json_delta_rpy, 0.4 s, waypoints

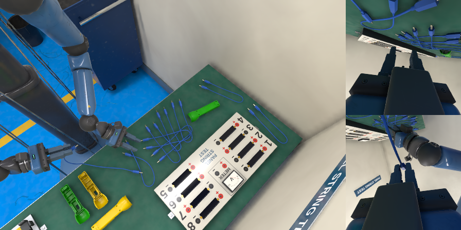R 257 44 225, 18 94 -30, -98 19 0, 12. L 341 264 83, 66 48 -58, -61 79 -4, 34. Base. Camera 685 224 1011, -35 26 -90, 60 80 -1

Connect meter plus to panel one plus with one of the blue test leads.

{"right": {"position": {"x": 0.4, "y": -0.4, "z": -0.1}, "rotation": {"roll": 0.1, "pitch": 0.0, "yaw": 0.0}, "grip": 0.00}, "left": {"position": {"x": 76.0, "y": -69.1, "z": -39.7}, "rotation": {"roll": -4.8, "pitch": 10.4, "yaw": 5.2}}, "base": {"forward": 0.2, "left": 0.0, "turn_left": 0.0}}
